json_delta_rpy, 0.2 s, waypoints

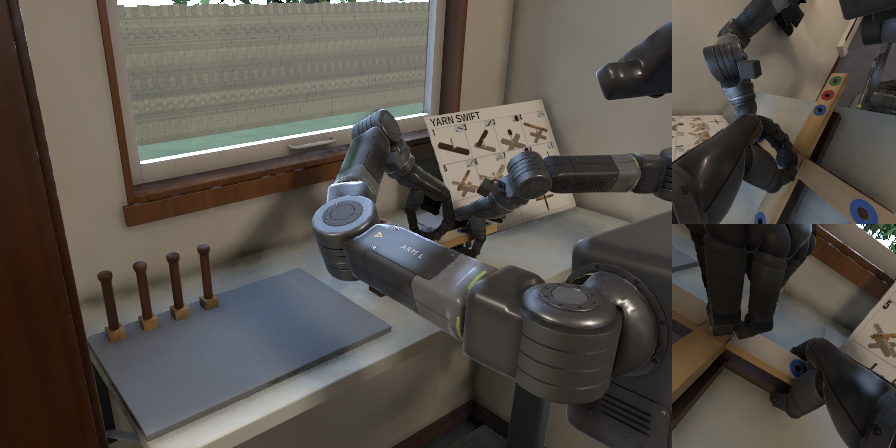R 539 -118 899, -2 18 -98, 99 10 0, 30, tips 16 23 124, 20 68 125, 4 68 125, -12 67 121, -27 65 109. L 529 -13 976, 0 0 -100, 47 88 0, 22, tips 15 -26 124, 24 -63 125, 6 -64 125, -10 -43 56, -22 -42 51. Base. Camera -246 672 1406, 79 -48 -37, -52 -85 -1

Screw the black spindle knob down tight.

{"right": {"position": {"x": -0.2, "y": 0.6, "z": 0.2}, "rotation": {"roll": -0.1, "pitch": -0.1, "yaw": -0.1}, "grip": 0.16, "thumb": {"thumb_x": 0.0, "thumb_y": 34.0, "thumb_z": -12.0}, "index": {"index_x": -0.5, "index_y": -20.7, "index_z": -7.5}, "middle": {"middle_x": 0.3, "middle_y": -7.4, "middle_z": -1.7}, "ring": {"ring_x": 0.0, "ring_y": -4.8, "ring_z": -1.7}, "little": {"little_x": 0.1, "little_y": 0.3, "little_z": 0.0}}, "left": {"position": {"x": -0.2, "y": 0.3, "z": 1.3}, "rotation": {"roll": 0.1, "pitch": 0.0, "yaw": -0.1}, "grip": 0.24, "thumb": {"thumb_x": -0.2, "thumb_y": 0.7, "thumb_z": -0.1}, "index": {"index_x": -0.3, "index_y": -1.5, "index_z": 0.2}, "middle": {"middle_x": 0.1, "middle_y": -1.3, "middle_z": 0.2}, "ring": {"ring_x": 0.6, "ring_y": 1.1, "ring_z": 0.2}, "little": {"little_x": 1.0, "little_y": 1.4, "little_z": 1.2}}, "base": {"forward": 0.1, "left": -0.3, "turn_left": 0.0}}
